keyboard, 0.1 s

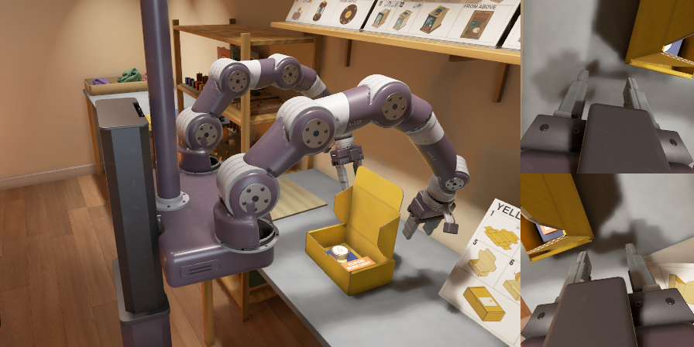R 426 572 942, -6 92 39, 96 -6 27, 51. L 312 570 1221, 24 91 -33, -88 6 -47, 52. Base. Camera 756, 1 40 92, 100 -2 0

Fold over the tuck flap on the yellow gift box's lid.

R> d1 f1 w1 L> d1 f1 w1
